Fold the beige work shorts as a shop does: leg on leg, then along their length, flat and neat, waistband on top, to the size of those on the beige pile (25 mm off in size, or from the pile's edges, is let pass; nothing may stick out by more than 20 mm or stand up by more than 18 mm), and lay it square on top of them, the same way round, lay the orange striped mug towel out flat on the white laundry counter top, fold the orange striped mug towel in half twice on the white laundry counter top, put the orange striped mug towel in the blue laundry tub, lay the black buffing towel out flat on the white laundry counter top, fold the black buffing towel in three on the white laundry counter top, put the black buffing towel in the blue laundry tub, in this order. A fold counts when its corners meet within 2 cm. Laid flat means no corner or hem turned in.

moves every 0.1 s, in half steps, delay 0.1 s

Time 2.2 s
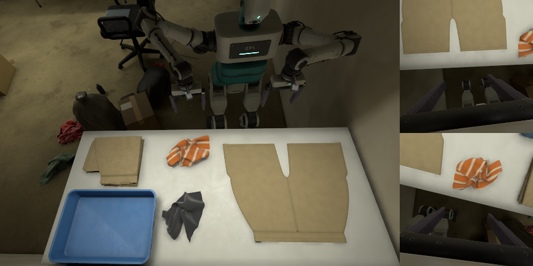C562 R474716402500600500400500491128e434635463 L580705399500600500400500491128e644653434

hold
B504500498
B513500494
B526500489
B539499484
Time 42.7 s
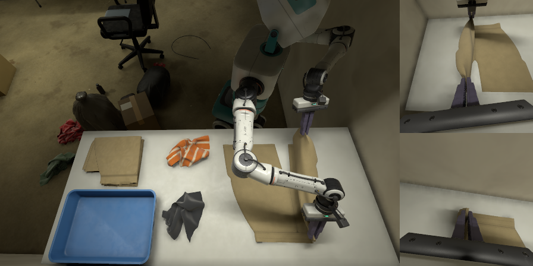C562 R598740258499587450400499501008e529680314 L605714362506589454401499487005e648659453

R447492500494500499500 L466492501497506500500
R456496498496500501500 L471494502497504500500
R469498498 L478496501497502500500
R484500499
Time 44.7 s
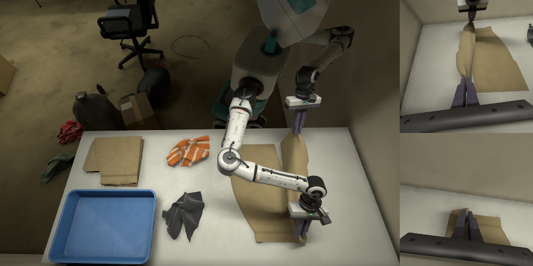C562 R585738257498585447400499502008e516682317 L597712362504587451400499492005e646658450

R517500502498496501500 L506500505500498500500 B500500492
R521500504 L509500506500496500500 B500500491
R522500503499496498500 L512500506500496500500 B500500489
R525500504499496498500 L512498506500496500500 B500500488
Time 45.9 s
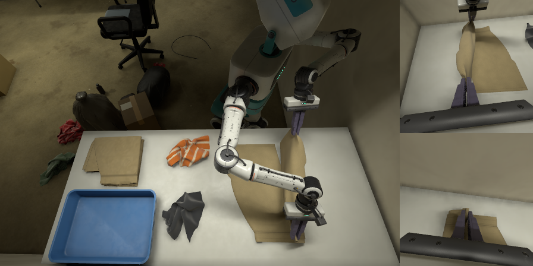C562 R581738257497585447400499504008e513679318 L595713361503587451400500494005e650657444

R550500507500492500500 L524500512500492500500 B500500480
R553498508500492500500 L524500512500492500500 B500500479
R553498508500492500500 L525500514500492500500 B500500479
R554500509500492500500 L525500514502492499500 B500500479
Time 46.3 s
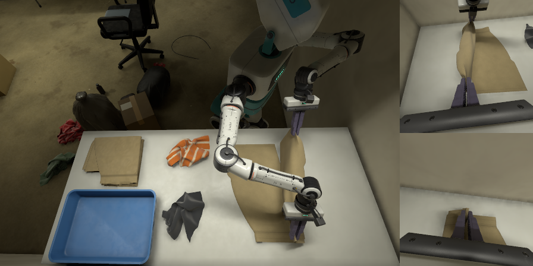C562 R580738257497585447400499504008e512678319 L595712361503587450400499494005e652657441

R557502510498492501500 L527500512502492499500 B500500478
R557500510497492500500e539490496 L525500514500492500500 B500500477
R559498509499490498500 L526500515500492500500 B500500476
R562498509500490500500 L528500514500490500500 B500500476
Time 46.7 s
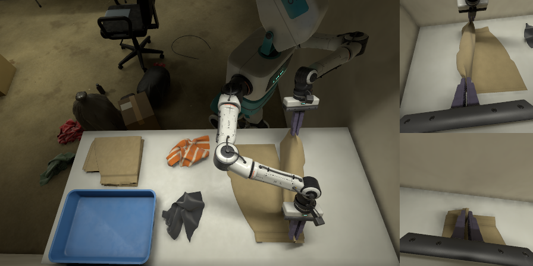C562 R580738257497585447400499505008e513677320 L595713361502587450400500494005e654656438

R562502509500490500500 L528500514500490500500 B500500476
R564500509499490498500 L531498514501490502500 B500500476
R566498511499490498500 L529498516502490499500 B500500476
R566500511500490500500 L529500516502490499500 B500500476
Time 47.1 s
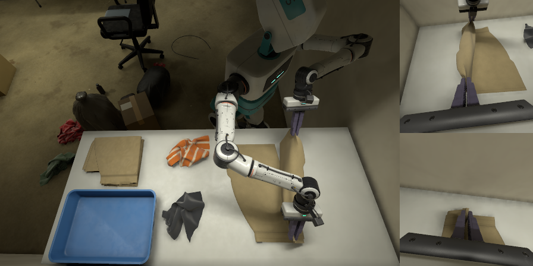C562 R579738256497585447400499505008e513676322 L594712360502587451400499494005e657656434

R564502509500490500500 L531500514500492500500 B500500476
R564500509500490500500e546492501 L532500516500492500500 B500500476
R566498511499490498500 L529500516500490500500 B500500475
R566498511497492500500 L529500516500490500500 B500500475
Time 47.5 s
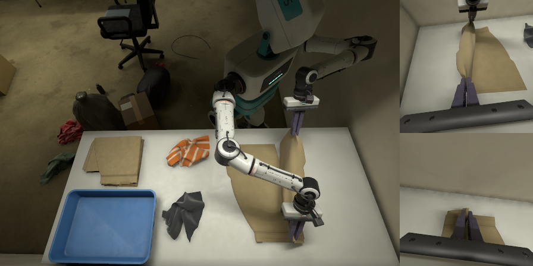C562 R579738256497585447400499505008e514676325 L595713360502587450400499495005e659656430

R564502509498492501500 L531500514502490499500 B500500476
R567500510500490500500 L531500514502490499500 B500500477
R566498511499490498500 L529498516500490500500 B500500477
R563500511499490498500 L529498516500490500500 B500500477
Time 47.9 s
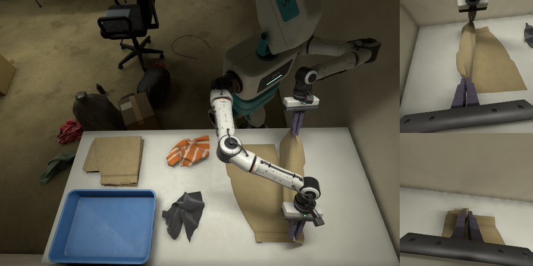C562 R580738257497585447400499505008e516676328 L594713360502587451400500494005e661656426

R562500509500490500500 L529500516500490500500 B500500477
R562500509500490500500 L528500514502490499500 B500500478
R562498509500490500500e548496507 L528500514502492499500 B500500478
R559500509498492501500 L528500514500492500500 B500500479
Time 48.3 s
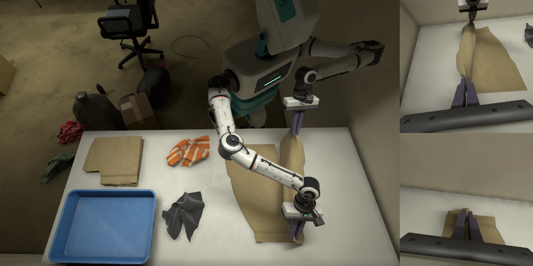C562 R580738257497585448400499504008e518677331 L595712360503587451400500494005e662655422

R559498509497492500500 L528500514500492500500 B500500480
R557500510499490498500 L527500512500490500500 B500500480
R554500509499492498500 L525500514500492500500 B500500481
R553500508500492500500 L522500513502492499500 B500500482
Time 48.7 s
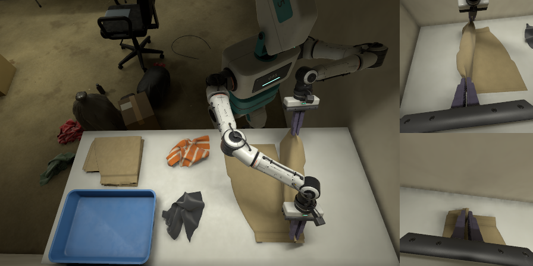C562 R580738257497585447400499504008e520677335 L595713361503587450400500494005e664655418

R553500508500492500500 L522500513503492500500 B500500483
R549500508500492500500 L524500512500492500500 B500500484
R548500507497492500500 L523498510500494500500 B500500484
R545500506497494500500 L520498510500494500500 B500500485
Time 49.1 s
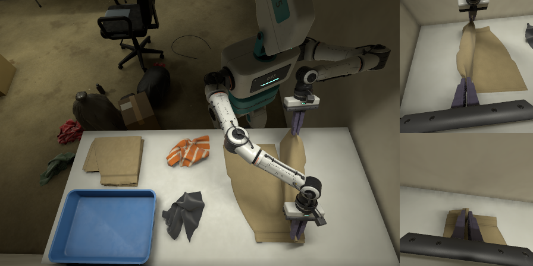C562 R582738257498585447400499503008e524679338 L596713361503587451400500493005e666655416

R542500506500494500500 L517500510500494500500 B500500487
R539500506500494500500 L517500510500494500500 B500500488
R536500505500494500500 L519500508500494500500 B500500488
R534500505 L516500508500494500500 B500500489
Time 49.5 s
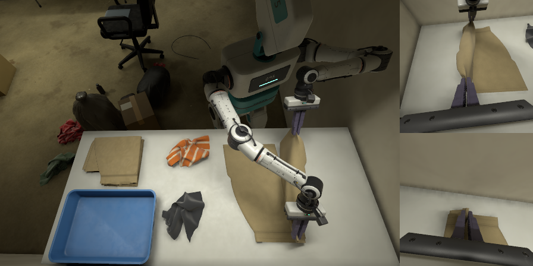C562 R583738257498585447400499503008e527680342 L596713361503587451400499493005e667656414

R531498504497496500500 L513500508502496499500 B500500491
R528498504497496500500 L513498508502496499500 B500500492
R525500504500496500500 L513498508500496500500 B500500493
R522500503500496500500 L510500507500496500500 B500500494
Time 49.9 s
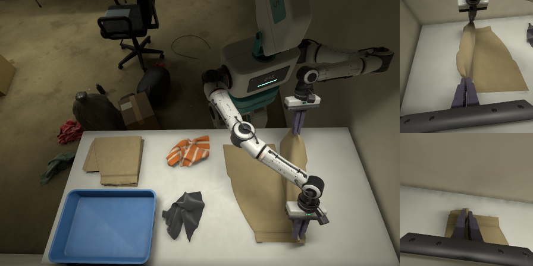C562 R584738257498585447400499503008e531681345 L597712361504587451400500492005e667656412

R521500504 L509500506 B500500496
R517500502500498500500 L507500502500498500500 B500500497
R513500500500498500500 L505500504500498500500 B500500498
R510500500 L505500504
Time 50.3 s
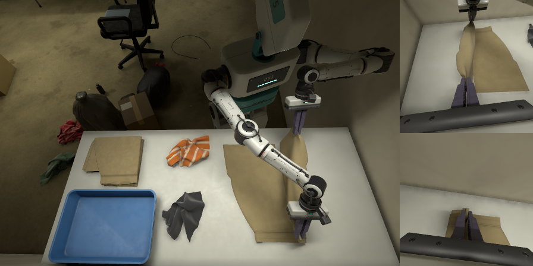C562 R586738257498585447400499502008e535681348 L597713362504587451400499491005e668656412

R506500501
R506500501 L501498502500498500500
R506500501500498500500 L501498502
L501500502
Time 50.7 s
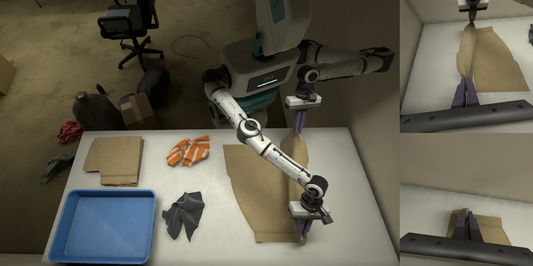C562 R587738258499585447400499501008e537681349 L598712362504587451400499490005e668656412

hold
hold
R500500500
hold
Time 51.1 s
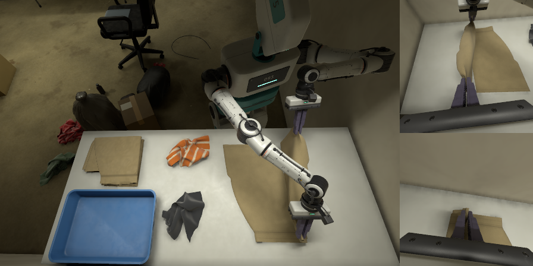C562 R587738258499585447400499501008e537681349 L598713362505587451401500490005e668656412

hold
hold
hold
hold
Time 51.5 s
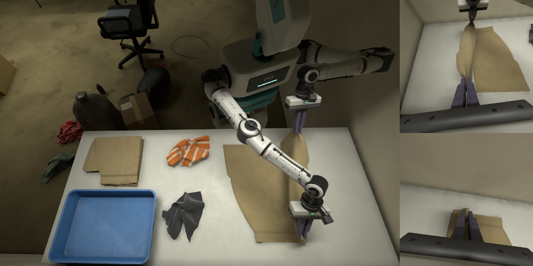C562 R587738258499585447400499501008e537681349 L598713362505587451401500490005e668656412

L498500501
R492500499500500497500 L490500500
R482502499501500494500 L477500500503502500500
R473504498498500491500 L464498499504502499500
R467504500499500488500 L457498500504504499500
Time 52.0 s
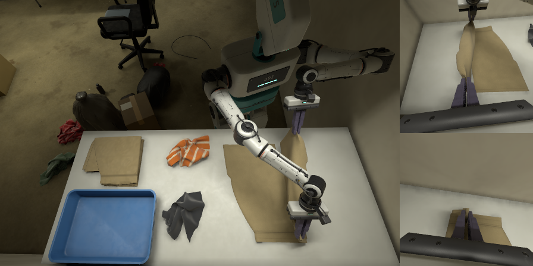C562 R586738258501585447400501501008e532681346 L596713362504587451400499491005e666655410

R464506499500500487500 L454498499506504501500
R467510500500500487500 L453500500506504501500
R470512500502502489500 L453500500506504501500
R472512499500502490500 L454500499506504501500
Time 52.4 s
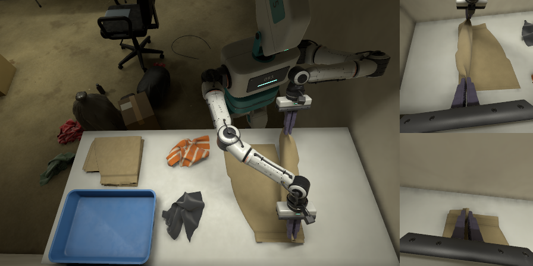C562 R578740258508584447401510501009e515682341 L586713362503589455400500493005e658653404

R472514499500500490500 L454506499506504501500
R472518499500500490500 L453512500506506501500
R474522499500500490500 L456516501506506501500
R477524500500500490500 L457520500503506500500
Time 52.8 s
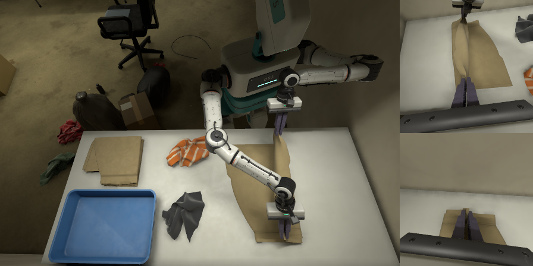C562 R572743258514583447402518502009e503684340 L575714362502591459400500497005e649653398

R479524498500500490500 L457524500503506500500
R480526500500500490500e462508503 L458524501506506501500
R482522499500500493500e470508503 L461524502506506501500e468508484
R484520499500500493500e477514502 L463526500506506501500
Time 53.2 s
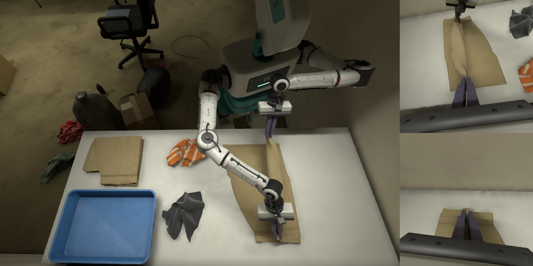C562 R568748258520582447403524502009e495687341 L567718362500592461400500500005e641655394

R486520501500500493500e474510505 L464528499506504501500
R486522501500500493500e480514503 L466532501506504501500
R489518498500500493500e482516503 L468534501506506501500
R489518498501500494500e484512505 L470534500506506501500
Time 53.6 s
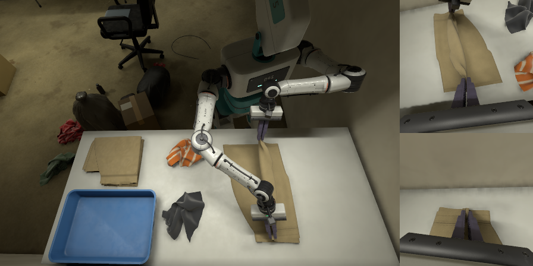C562 R564753258525581447405530502009e489690342 L558726362499594466400500504005e634658390

R493516500499500496500e485506504 L477532500
R494510499499500496500e491506502 L484520499503504500500
Re496504501 L491510502
hold
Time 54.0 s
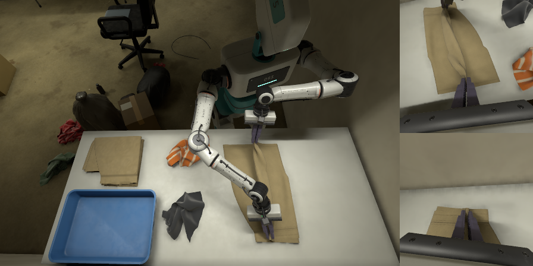C562 R562756258528580446406534501009e486692342 L553732362498595469400500508005e629661388

hold
R500500500
hold
hold
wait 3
